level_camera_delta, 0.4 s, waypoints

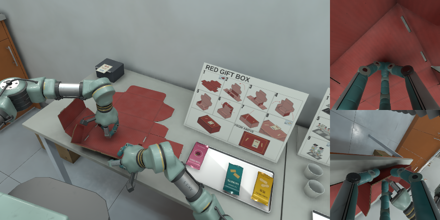R -128 678 465, -63 67 39, -57 -74 35, 30, tips 0 -23 147, 20 12 146, -20 11 147. L -197 729 634, 0 100 0, -89 0 45, 0, tips 0 6 146, 5 -2 146, -5 -3 146. Base. Camera 746, 4 67 74, 100 -6 0

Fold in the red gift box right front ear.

R499483540499504500501i499500500m500500499 L498516500499500501549t500469477i463521462m537521462 B500500500
